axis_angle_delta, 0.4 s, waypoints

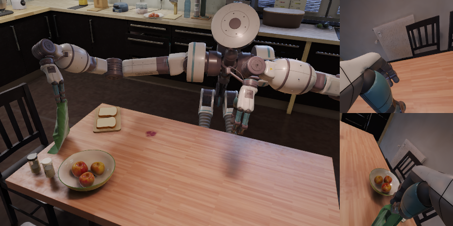R 544 -829 281, 11 7 -99, 83 54 13, 0, tips 21 48 154, 30 63 155, 7 61 154. L 672 -8 288, 4 -21 -98, -100 -6 -3, 50, tips 21 -22 153, 30 -93 155, 6 -92 154. Camera 1660 -188 937, -85 -8 -53, -11 99 2

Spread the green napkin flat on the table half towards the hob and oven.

right position: 1.3 3.3 9.8; rotation: 0.82 -0.54 0.19 0.5; gripper: 0.0; thumb: 0.6 4.2 -2.1; index: -0.2 -2.8 -1.4; middle: 0.0 -1.2 -0.7
left position: 0.3 0.1 -0.2; rotation: -0.96 -0.17 0.23 7.3; gripper: 4.2; thumb: 0.0 -0.7 0.0; index: 0.0 0.7 -0.1; middle: 0.0 0.3 0.0
